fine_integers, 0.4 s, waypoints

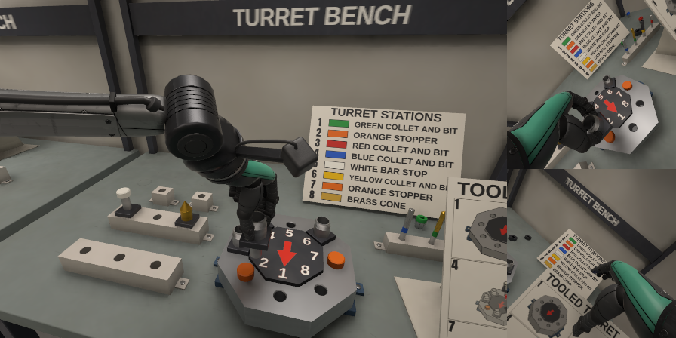R 459 -405 305, 42 0 -91, 91 -1 42, 96, tips 15 -12 123, 21 106 124, 4 106 125, -13 107 122, -28 104 102. L 499 -15 184, 0 0 -100, -87 50 0, 25, tips 15 -26 124, 24 -67 125, 6 -66 125, -10 -42 56, -22 -41 51. Base. Head -1 15. Camera 186 -2 440, 89 -2 -45, -2 -100 0
45903,-40470,30538,19871,19729,4364,9600,1496,-1205,12306,2110,10565,12424,396,10633,12532,-1253,10669,12162,-2814,10436,10223,49946,-1488,18398,-15767,27166,33,2519,1546,-2609,12421,2385,-6652,12501,572,-6604,12536,-1013,-4233,5604,-2184,-4141,5116,0,0,0,-236,2622

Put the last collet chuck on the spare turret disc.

45845,-40471,30565,19866,19726,4376,9600,1492,-1200,12307,2112,10562,12425,393,10631,12533,-1256,10666,12164,-2815,10434,10224,46480,-5522,15104,-15763,27202,23,1019,1734,-4911,11688,2210,-5524,12178,546,-5388,12027,-1025,-4257,5572,-2145,-4140,5116,-2,-2,-1,-235,2621
